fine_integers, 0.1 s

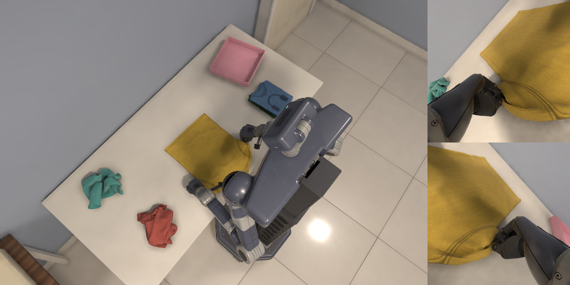R 299 -189 16, -2 -1 -100, 96 26 -2, 0, tips 16 39 125, 22 52 126, 2 47 125, -12 47 122, -28 49 110. L 304 202 16, -1 0 -100, -97 26 1, 0, tips 15 -51 120, 22 -57 126, 4 -51 124, -12 -49 121, -27 -50 110. Base. Camera -60 551 1747, 25 -32 -91, -75 -66 2
29904,-18870,1586,-19027,-24872,244,0,1623,3940,12505,2230,5208,12613,229,4664,12546,-1248,4715,12180,-2805,4926,10957,30382,20158,1637,19078,-24869,-162,0,1479,-5083,11995,2231,-5695,12614,379,-5135,12397,-1204,-4858,12129,-2724,-5039,10965,0,0,0

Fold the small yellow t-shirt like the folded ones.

29882,-18993,1963,-19380,-24659,137,0,2020,7636,10557,1842,2961,11500,559,3686,11978,-1248,4720,12184,-2796,4921,10957,30362,20346,2015,19292,-24698,-165,0,1870,-7113,10861,1980,-3614,11685,450,-4503,12076,-1205,-4937,12129,-2706,-5029,10963,0,4,-2
